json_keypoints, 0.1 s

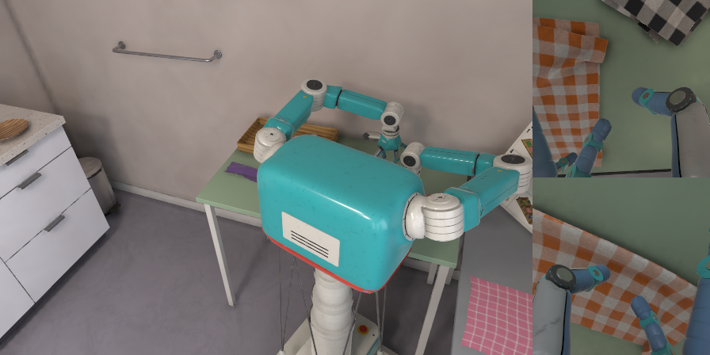R 366 -74 59, 2 0 -100, 1 100 0, 32, tips 0 -23 123, 94 0 110, 0 22 123, -96 0 108. L 485 64 124, 11 2 -99, 40 92 6, 32, tips 0 22 123, 96 0 108, 0 -23 123, -95 0 110. Base. Camera -739 -462 1095, 56 55 -62, 64 -76 -9
{"right": {"points": [363.4, -73.9, 179.1, 365.4, -99.7, 59.1, 366.1, -48.0, 59.2], "thumb": [0.0, -22.7, 122.9], "index": [94.4, 0.0, 110.2], "middle": [0.0, 22.4, 123.1], "ring": [-96.3, 0.0, 108.3]}, "left": {"points": [471.9, 61.9, 243.0, 495.2, 87.6, 125.2, 474.5, 40.0, 122.2], "thumb": [0.0, 22.5, 123.0], "index": [95.9, 0.0, 108.3], "middle": [0.0, -22.9, 123.4], "ring": [-95.0, 0.0, 109.7]}, "base": [0.0, 0.0, 0.000]}

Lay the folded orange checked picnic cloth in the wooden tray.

{"right": {"points": [364.5, -73.0, 177.0, 366.5, -98.9, 57.0, 367.2, -46.8, 57.0], "thumb": [0.0, -22.8, 122.9], "index": [96.3, 0.0, 108.3], "middle": [0.0, 22.9, 123.0], "ring": [-96.3, 0.0, 107.9]}, "left": {"points": [476.9, 49.0, 238.2, 495.8, 76.0, 119.9, 478.7, 26.6, 117.5], "thumb": [0.0, 22.7, 123.2], "index": [96.0, 0.0, 108.2], "middle": [0.0, -22.8, 123.4], "ring": [-96.1, 0.0, 108.8]}}
